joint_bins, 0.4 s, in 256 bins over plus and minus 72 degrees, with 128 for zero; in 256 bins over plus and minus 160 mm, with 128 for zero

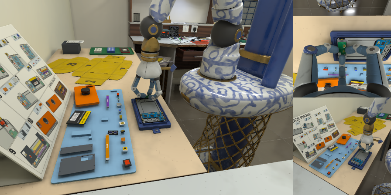R joints -13 21 -14 137 12 24 -62, 371 -3 32, 0 0 -100, 64 77 0, 18, tips 0 -18 133, 14 9 133, -13 8 132. Torso joints 504. Base. Camera 616 563 360, -35 -81 -47, -93 37 5

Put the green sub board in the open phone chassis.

128 129 128 128 128 127 128 5 128 128 128 129 128 128 127 129 129 128 128 128 128
